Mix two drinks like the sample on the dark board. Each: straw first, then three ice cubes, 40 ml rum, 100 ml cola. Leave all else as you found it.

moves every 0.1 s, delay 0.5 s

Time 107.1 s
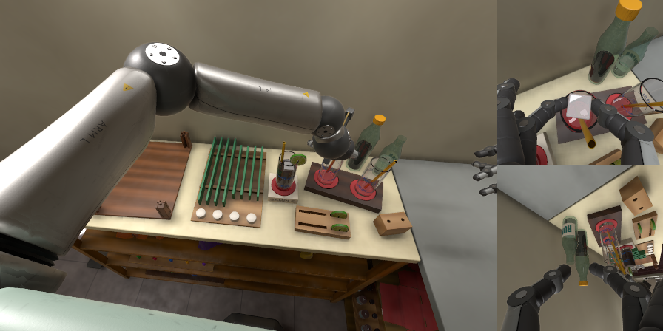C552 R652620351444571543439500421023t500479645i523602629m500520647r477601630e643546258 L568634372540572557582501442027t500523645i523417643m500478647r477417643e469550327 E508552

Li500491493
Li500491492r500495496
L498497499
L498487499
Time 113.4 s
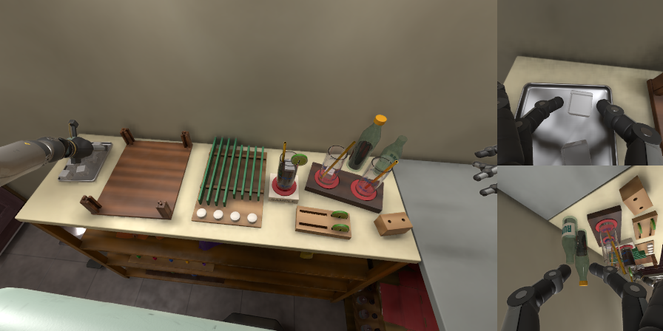C552 R653620351444571543439500421023t500479645i523602629m500520647r477601630e644546258 L351676407496572570600507498043t500531645i523402633m500470647r477397629e386580301 E508552

Lt500493500m500508500
Lt500489500m500511500
Lt500488500m500512500
Lt500496499i500496496m500506498r500501501
Lt500493498i500498499m500511496r500504503
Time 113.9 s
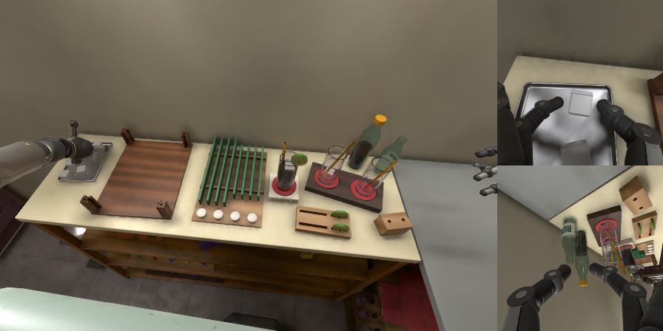C552 R653620351444571543439500421023t500479645i523602629m500520647r477601630e644546258 L351676407496571570600507498043t500531645i523402633m500471647r477397629e386580301 E508552

Lt500490496i500502501m500517493r500506505
Lt500489496i500505504r500506505
Lt500488496i500506505r500506505
Li500507505r500506505
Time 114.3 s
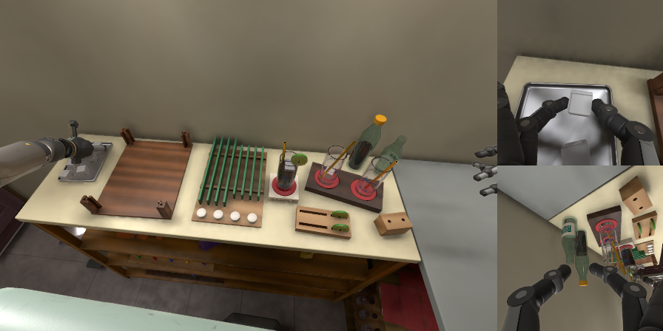C552 R653620351444571543439500421023t500479645i523602629m500520647r477601630e644546258 L351675408496571570600507498025t500522646i523402633m500479648r477398629e386580301 E508552

Li500506504r500507505
Lr500507504
Li500505503r500507504
L501492499i500505503r500507504
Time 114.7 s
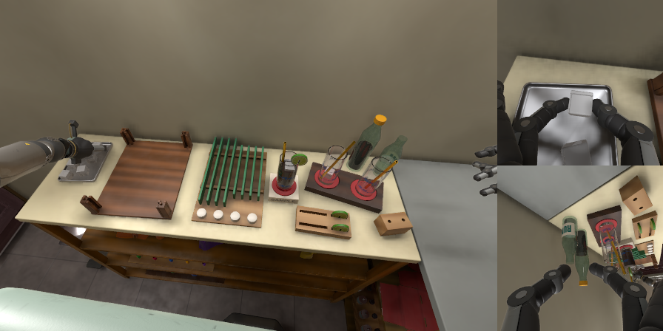C552 R653620351444571543439500421023t500479645i523602629m500520647r477601630e644546258 L351676408496571570600507498023t500522645i523405636m500481646r477404634e386580301 E508552

L501481500i500505503r500507504
L503468499500501500500i500504502r500507504
L507460498501502500500r500507504
L517455500501503499500
L530456501501504499500i500503501r500506503e486466490
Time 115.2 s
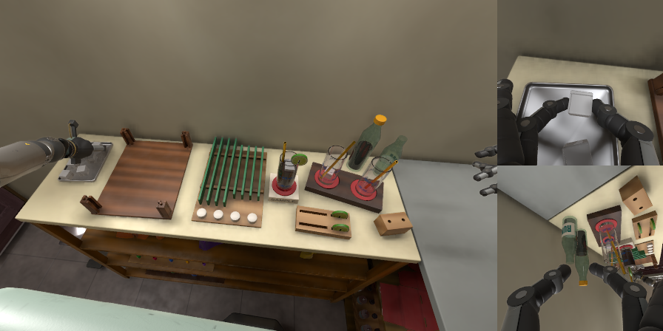C552 R653620351444571543439500421023t500479645i523602629m500520647r477601630e644546258 L351675407496572570600508498023t500522645i523412640m500481646r477409638e385579301 E508552

L543458503501504499500
L553463503501504499500
L560469503501504499500i500503501
L563473502502504499500
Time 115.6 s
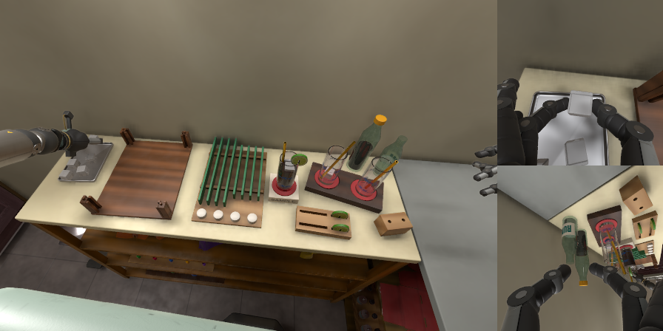C552 R653620351444571543439500421023t500479645i523602629m500520647r477601630e644546258 L353662408497571570600507497023t500522645i523417643m500481646r477418643e377564296 E508552

L563477501502504499500
Re498501503 L565479501501504498500e508490511
L566482500501504498500e511491515
L566485498501504499500e513492516
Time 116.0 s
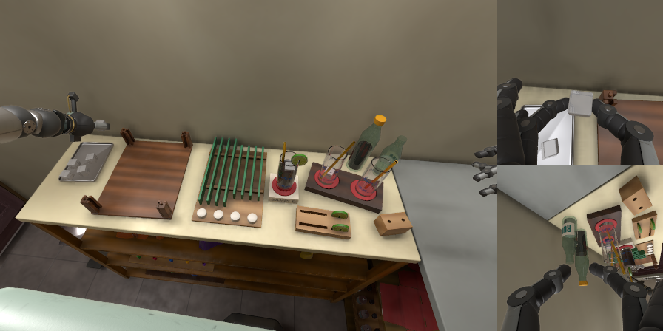C552 R653621351444571543439500421023t500479645i523602629m500520647r477601630e644546258 L373645410502570572599506491023t500522645i523420644m500481646r477422645e373554292 E508552

L566487496501504499500e515495519
L566487495502504499500e518493521
L566488494502503499500e521494523
L567489492501503499500e525495526
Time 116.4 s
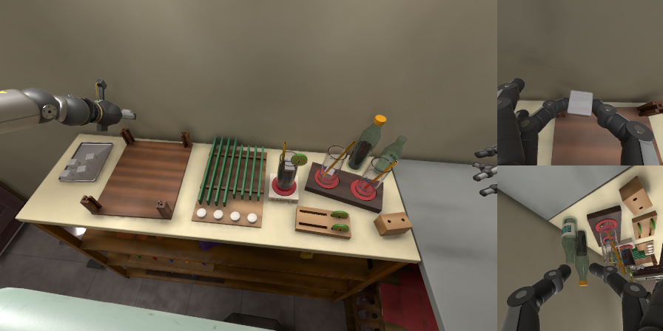C552 R653620351444571543439500421023t500479645i523602629m500520647r477601630e644546258 L401636411507568573599505486023t500522645i523422645m500481646r477422645e375550295 E508552

L568491490501504499500
L566492490501504499500
L565493488501504499500
L566493486501504498500
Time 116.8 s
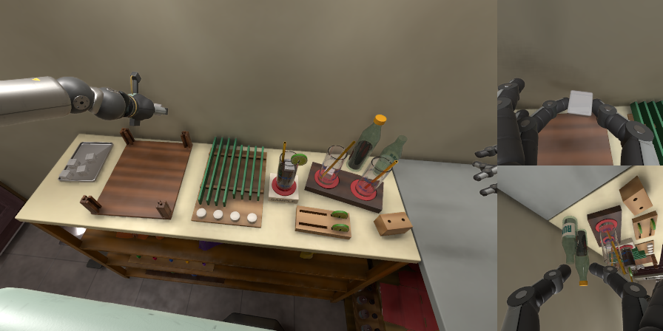C552 R653620351444571543439500421023t500479645i523602629m500520647r477601630e644546258 L430630410512566574598504480023t500522645i523422645m500481646r477422645e381547303 E508552

L564494484501503498500e537499524
L565495482502503499500e542499524
L564495481502503499500e545498522
L564496480501504499500e546502520
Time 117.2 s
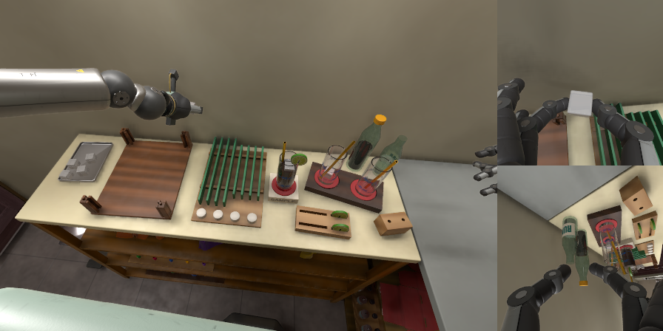C552 R653620351444571543439500421023t500479645i523602629m500520647r477601630e643546258 L460626407517565574597503475023t500522645i523422645m500481646r477422645e393545313 E508552

L563496479501504499500e547504517
L562498477501503499500
L562498476502503499500
L562498475502504499500
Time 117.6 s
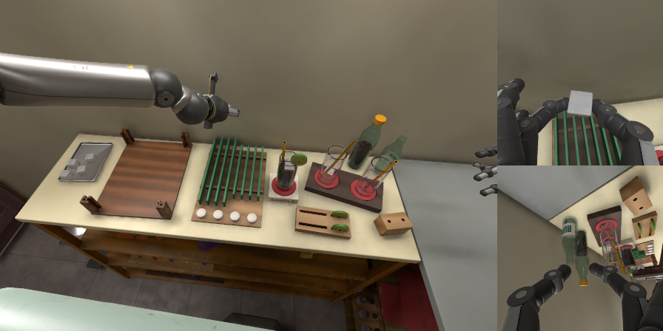C552 R653620351444571543439500421023t500479645i523602629m500520647r477601630e643546258 L489624400522563575596502471023t500522645i523422645m500481646r477422645e410544323 E508552

L562499473501504499500
L562500472501504499500
L560501471502504499500
L558503471502504498500
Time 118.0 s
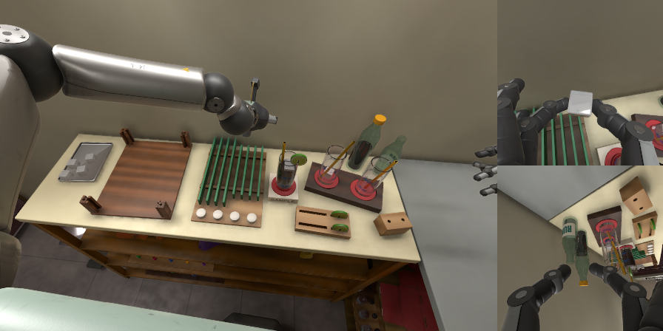C552 R653620351444571543439500421023t500479645i523602629m500520647r477601630e643546258 L520623390527561575594502465023t500522645i523422645m500481646r477422645e430546329 E508552

L553504473502505498500
L542506477502505498500
L527508485502504499500
L511512493
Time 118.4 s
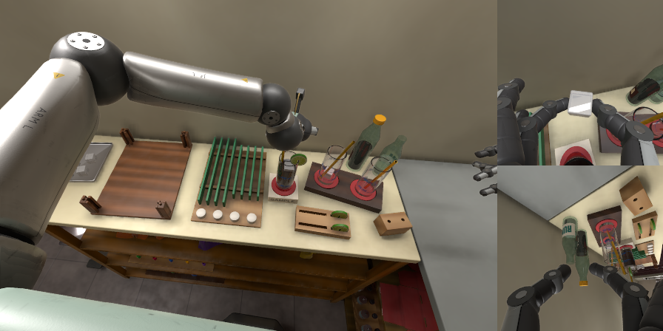C552 R652620351444571543439500421023t500479645i523602629m500520647r477601630e643546258 L544624381531559574592501460023t500522645i523422645m500481646r477422645e452551330 E508552

L502511497
L498505499500501499500
hold
hold
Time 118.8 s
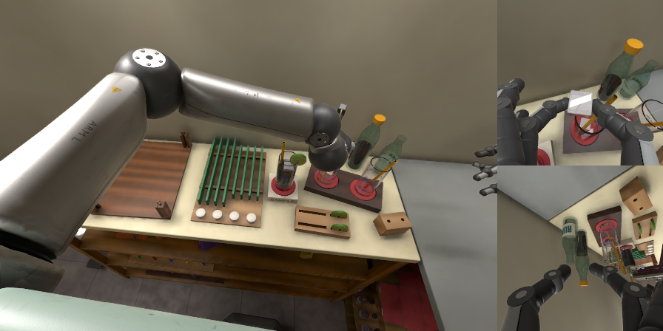C552 R652620351444571543439500421023t500479645i523602629m500520647r477601630e642545258 L565626371537556574589501454023t500522645i523422645m500481646r477422645e468554328 E508552

hold
hold
hold
L497498500
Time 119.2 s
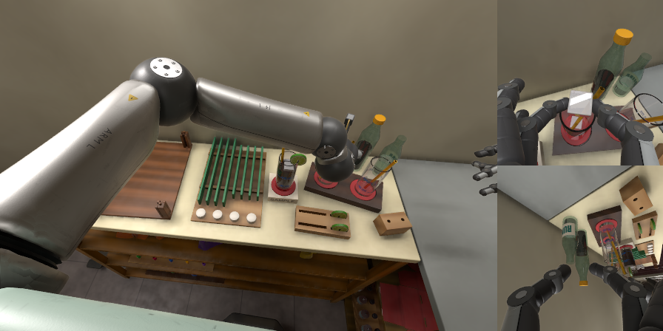C552 R652620351444571543439500421023t500479645i523602629m500520647r477601630e643545258 L567630370539556573588501453023t500522645i523422645m500481646r477422645e469555327 E508552

hold
hold
hold
hold
L497505497
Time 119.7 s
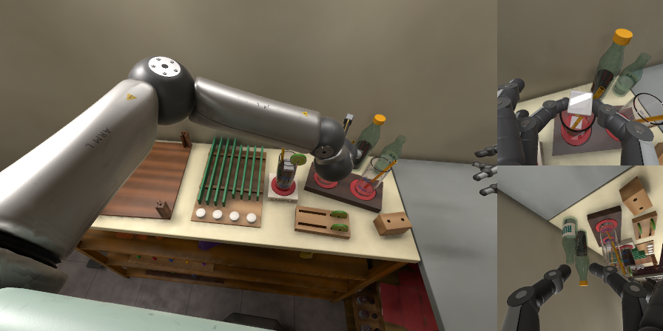C552 R652620351444571543439500421023t500479645i523602629m500520647r477601630e643546258 L567630370539556573588500452023t500522645i523422645m500481646r477422645e468555327 E508552

L496510496
L496512497
L498510498
L499507498
hold
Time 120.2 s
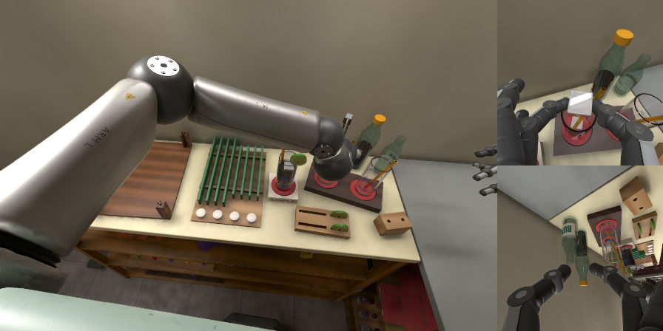C552 R652620351444571543439500421023t500479645i523602629m500520647r477601630e643546258 L567630370539556573588500453023t500522645i523422645m500481646r477422645e468556328 E508552

L499499499
hold
L498498500
L498498502
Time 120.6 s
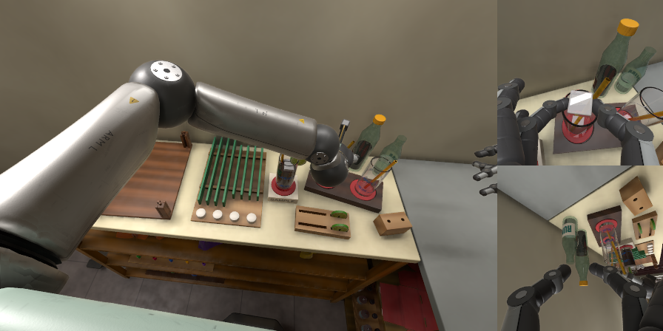C552 R652620351444571543439500421023t500479645i523602629m500520647r477601630e643546258 L566635370539556573588501452023t500522645i523422645m500481646r477422645e469558327 E508552

L498498504
hold
hold
L499499499
hold
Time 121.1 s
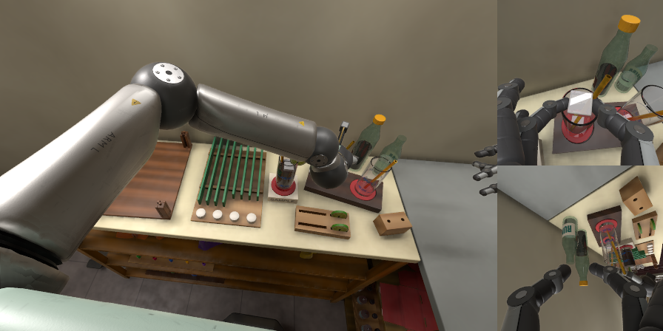C552 R652620351444571543439500421023t500479645i523602629m500520647r477601630e643546258 L566635370539556573588501452023t500522645i523422645m500481646r477422645e469557327 E508552

Lt500491497m500511497
Lt500497499m500504499
Lt500501500m500499500
hold
Lt500501500
Lt500502500m500500499
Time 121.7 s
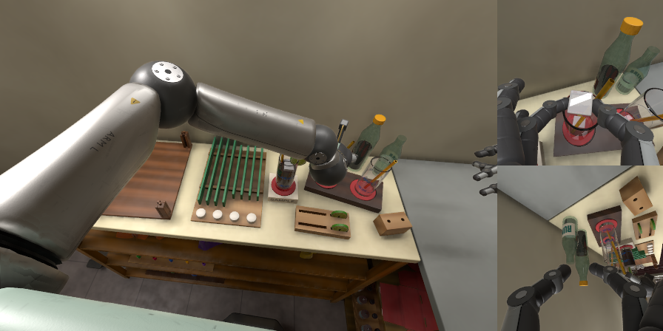C552 R652620351444571543439500421023t500479645i523602629m500520647r477601630e643546258 L566635371539556573588500452023t500522645i523422645m500481646r477422645e468557327 E508552

Lt500504500m500498500
Lt500508500i500492496m500493500r500492496
Lt500510500i500486492m500492500r500484491
Lt500510500i500486492m500494500r500483491
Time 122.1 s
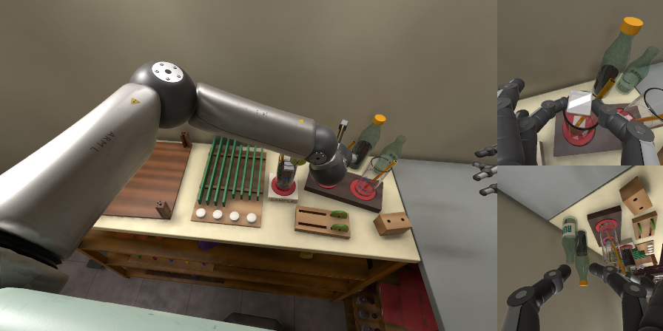C552 R652620351444571543439500421023t500479645i523602629m500520647r477601630e643546258 L566635371539556573588501452027t500523645i523422645m500478647r477422645e468557327 E508552

Lt500505500i500487491r500484490
Lt500501500i500490493r500489492
Lt500498500i500492494r500493494
hold
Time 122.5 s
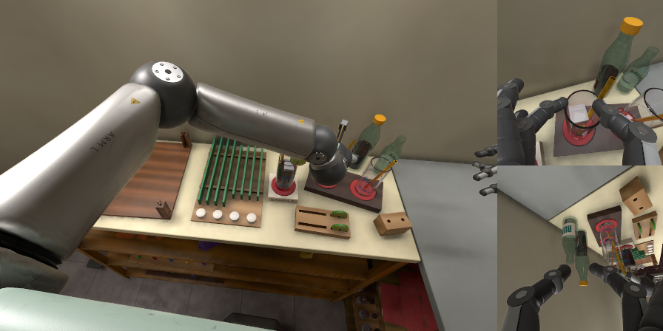C552 R652620351444571543439500421023t500479645i523602629m500520647r477601630e643546258 L566635371539556573588500452037t500528645i523417642m500474647r477416642e468557327 E508552

Lt500498500i500496497
Li500497498r500497497
Li500497498
L498497499t500501500m500499500
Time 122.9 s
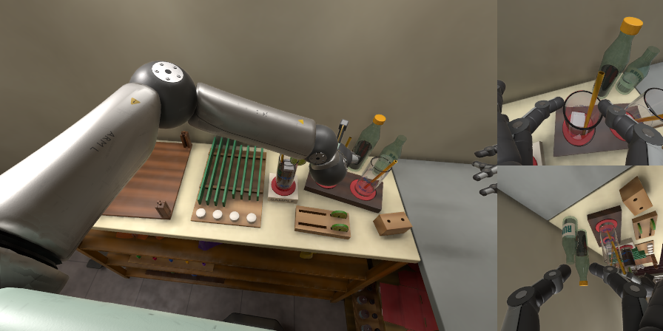C552 R652620351444571543439500421023t500479645i523602629m500520647r477601630e643546258 L566635371539556573588500452044t500532645i523402632m500471646r477400631e468557327 E508552

L498487499r500496496
L499476500
L502472502r500497498
L503473504
L494477505r500497497
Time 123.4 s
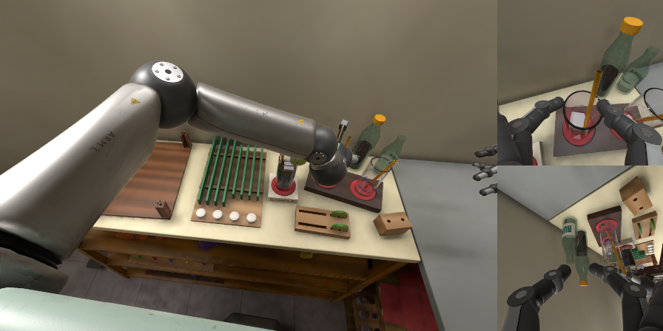C552 R652620351444571543439500421023t500479645i523602629m500520647r477601630e643546258 L566635371539556573588501452043t500531645i523398629m500471646r477400632e468557327 E508552

L481478507r500499499
L462481509e464488507
L447484509e450488507
L436489509
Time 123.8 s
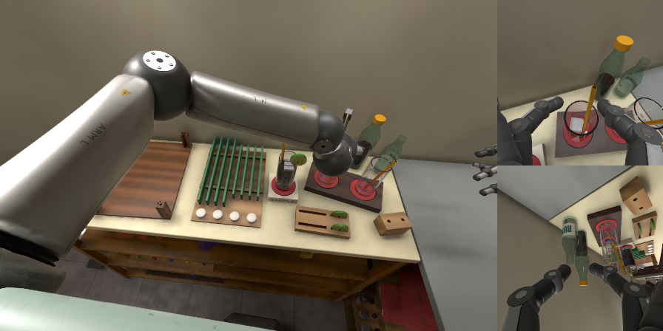C552 R652620351444571543439500421023t500479645i523602629m500520647r477601630e643546258 L567625372539556573588500452044t500532645i523398629m500470646r477399630e468552328 E508552

L432494508
L431497506
L430499506
L430501506
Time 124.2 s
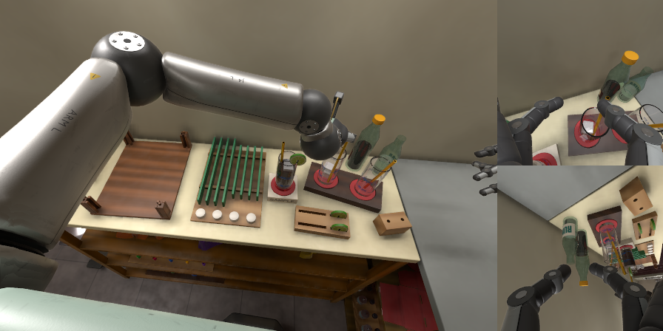C552 R652621351444571543439500421023t500479645i523602629m500520647r477601630e642545258 L553617376539556573588500453044t500532645i523398629m500470646r477397629e452547330 E508552

L430502506500499501500
L429503505498497501500
L431504505496494502500
L432506505492489503500e466493478
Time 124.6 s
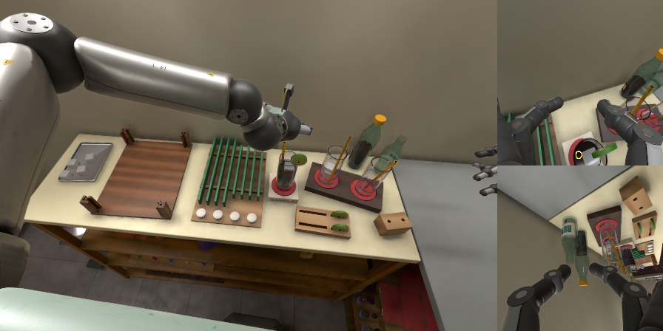C552 R652620351444571543439500421023t500479645i523602629m500520647r477601630e643546258 L524615379539556573588500453044t500532645i523398629m500470646r477398629e424542328 E508552

L434506505489485505500
L433506505487482506500
L432507505486481506500
L432508506486481506500
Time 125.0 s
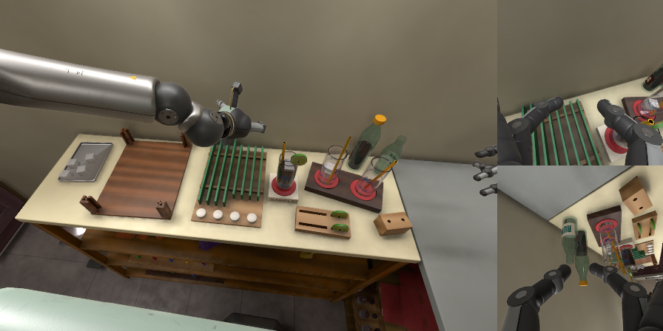C552 R653620351444571543439500421023t500479645i523602629m500520647r477601630e643546258 L494617381535559573590500457044t500532645i523398629m500470646r477398629e398541317 E508552

L430509506486481507500e496492495
L430509505488482506500e496494495
L431510505489484505500
L432511504493490504500
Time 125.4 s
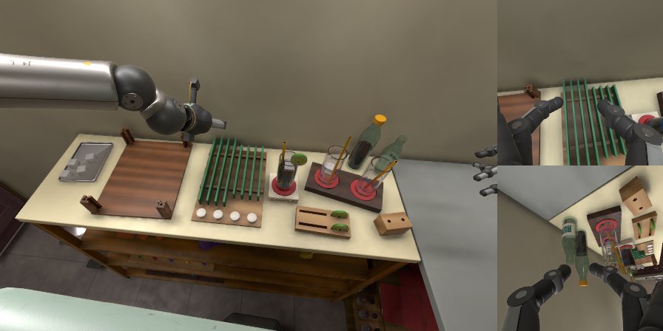C552 R653621351444571543439500421023t500479645i523602629m500520647r477601630e643546258 L465620383513573567598501479044t500532645i523398629m500470646r477398629e389538310 E508552

L432512504497495502500
L430514503499498501500
L431514502e477512474
L431515502
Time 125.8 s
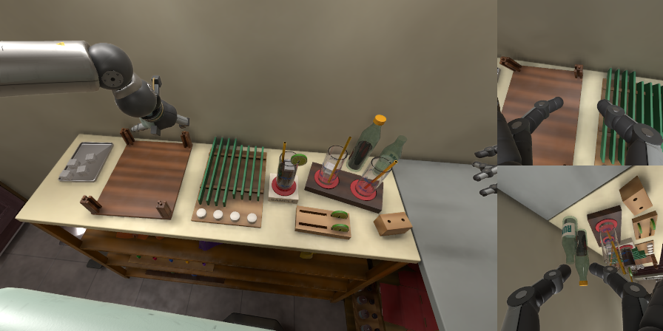C552 R653620351444571543439500421023t500479645i523602629m500520647r477601630e643546258 L435625385492585553600507504044t500532645i523398629m500470646r477398629e385536305 E508552

L433516503
L434517503e487516481
L433519502e491514486
L433521501e495511493
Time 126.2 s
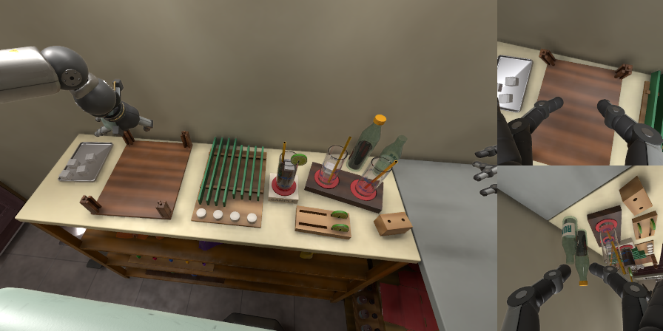C552 R653620351444571543439500421023t500479645i523602629m500520647r477601630e644546258 L406631386488586549599509508044t500532645i523398629m500470646r477398629e374542293 E508552

L435523501e499510500
L437525501
L439529500
L447533499
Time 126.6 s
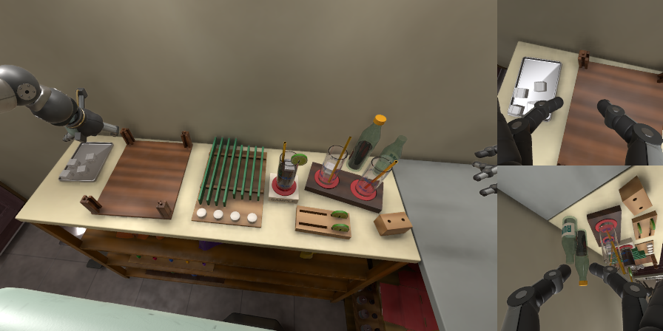C552 R653620351444571543439500421023t500479645i523602629m500520647r477601630e644546258 L377639387488586549599509508044t500532645i523398629m500470646r477398629e368548284 E508552

L457535498
L474532498
L489525498
L498514498
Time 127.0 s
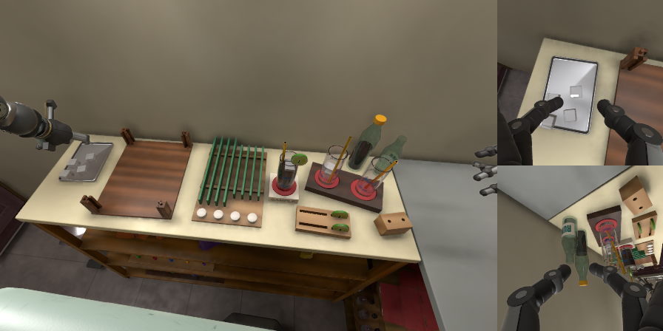C552 R653620351444571543439500421023t500479645i523602629m500520647r477601630e644546258 L349650388488586549599509508044t500532645i523398629m500470646r477398629e369553285 E508552

hold
hold
hold
L500499499
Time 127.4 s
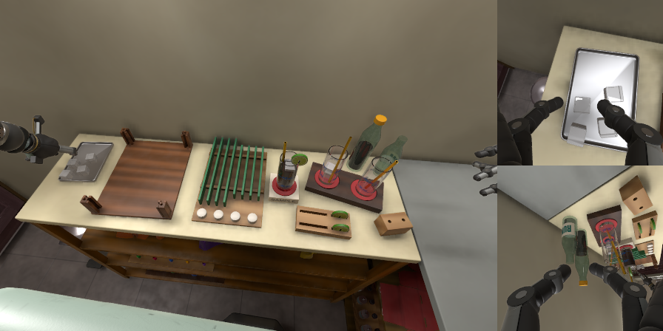C552 R653620351444571543439500421023t500479645i523602629m500520647r477601630e644546258 L336664387488586550599509508044t500532645i523398629m500470646r477398629e373561292 E508552

hold
hold
L501499498
hold
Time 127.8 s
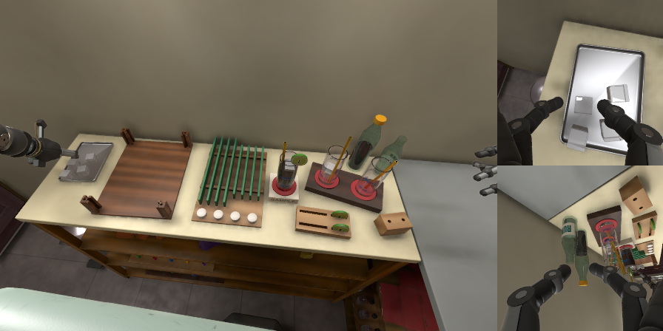C552 R653620351444571543439500421023t500479645i523602629m500520647r477601630e644546258 L336665387488586550599509508044t500532645i523398629m500470646r477398629e373562292 E508552

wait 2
L502510498499498500500
L504520498499497500500
L503522499500498500500
L501517499
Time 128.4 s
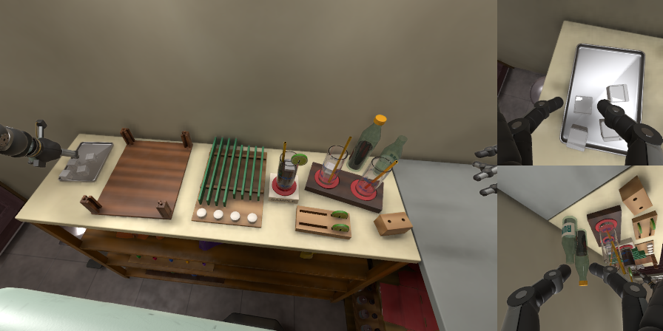C552 R653620351444571543439500421023t500479645i523602629m500520647r477601630e644546258 L337665387488586550599509508044t500532645i523398629m500470646r477398629e373562292 E508552

L501509498
L500502498
hold
hold
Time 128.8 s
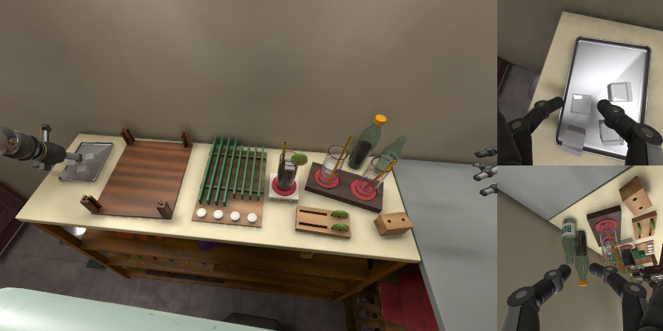C552 R653620351444571543439500421023t500479645i523602629m500520647r477601630e644546258 L337672386486586549599509511044t500532645i523398629m500470646r477398629e375566294 E508552

hold
hold
Lt500497500m500503500
Lt500493500m500507500
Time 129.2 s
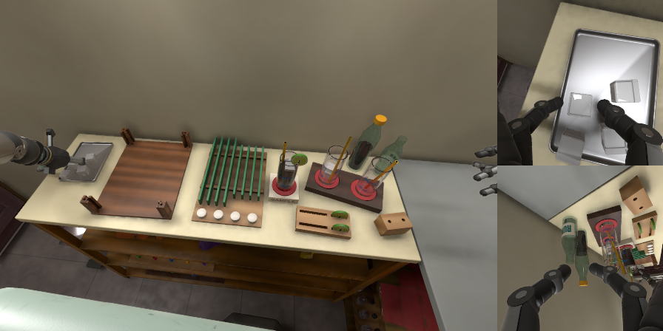C552 R653620351444571543439500421023t500479645i523602629m500520647r477601630e644546258 L337675386486586549599509511044t500532645i523398629m500470646r477398629e376568295 E508552

Lt500490500m500510500
Lt500488500m500512500
Lt500498500m500502500
Lt500495499i500502502m500508498r500502502
Lt500492497i500506505m500513495r500506505
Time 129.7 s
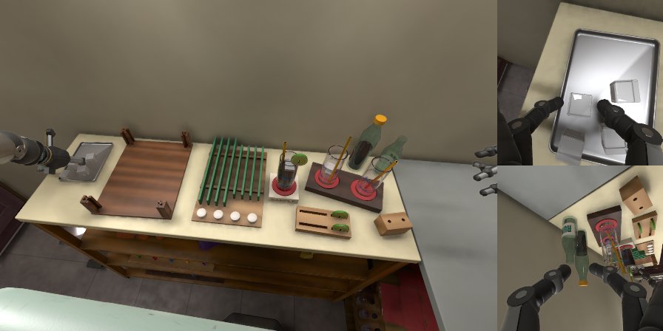C552 R653620351444571543439500421023t500479645i523602629m500520647r477601630e644546258 L338675386486586549599509511040t500530645i523398629m500472646r477398629e376568295 E508552

Lt500489496m500517494
Li500506505m500514495r500506505
Lt500489497i500506505m500515495r500506505
Li500506505r500506505
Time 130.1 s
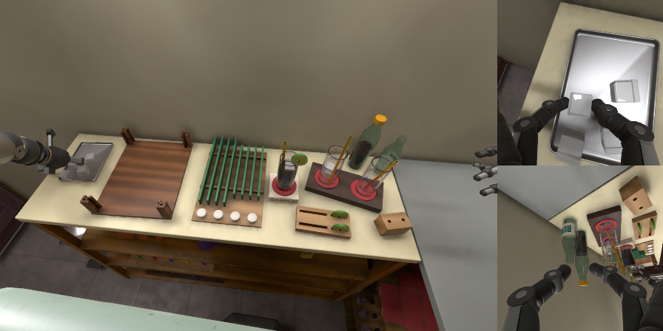C552 R653620351444571543439500421023t500479645i523602629m500520647r477601630e644546258 L337675386486586549599509511027t500524645i523398629m500479647r477398629e376568295 E508552

Li500507505r500507505
hold
L500492499
L500481499i500503502r500503502
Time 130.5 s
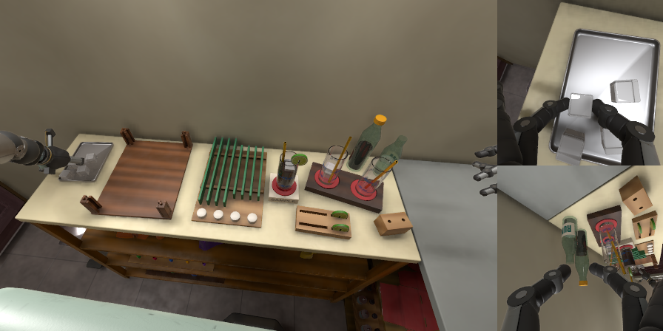C552 R653620351444571543439500421023t500479645i523602629m500520647r477601630e644546258 L337675386486586549599509511023t500522644i523404635m500481646r477404635e376568295 E508552

L500469498
L503460498
L511456498
L523457498
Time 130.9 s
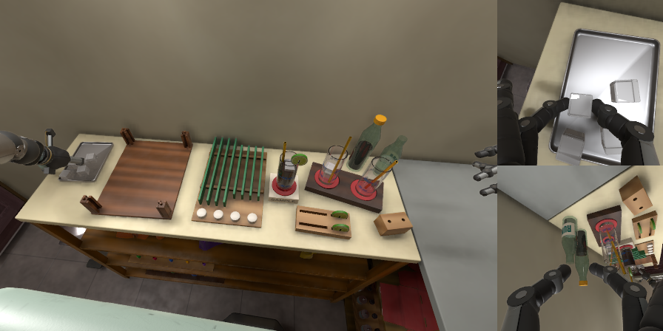C552 R653620351444571543439500421023t500479645i523602629m500520647r477601630e644546258 L338673386486586549599509511023t500522645i523411640m500481646r477411640e376567295 E508552

L537459497
L549461496
L556465495
L561469495e500488499
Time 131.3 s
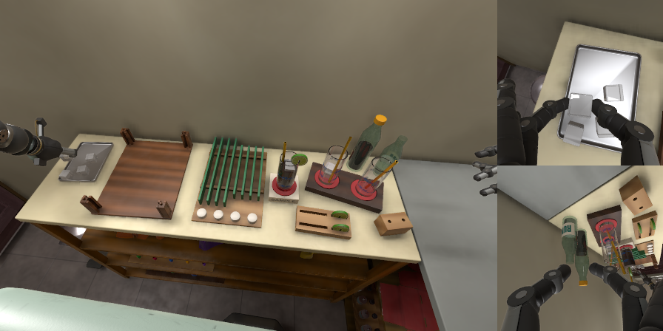C552 R653620351444571543439500421023t500479645i523602629m500520647r477601630e644546258 L340658386486586549599509511023t500522645i523413641m500481646r477413641e370557288 E508552

L563474495
L565476495
L564480495
L565480495
